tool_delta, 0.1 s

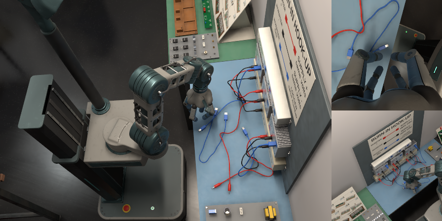R -62 1291 684, -12 97 -20, -88 -1 48, 37, tips 0 -28 158, 28 0 157, 0 28 158, -28 0 157. Base. Camera 1377, -14 87 48, 99 16 0

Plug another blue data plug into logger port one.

R508500515489506466501i500500501m500500500r499500500 B500500500
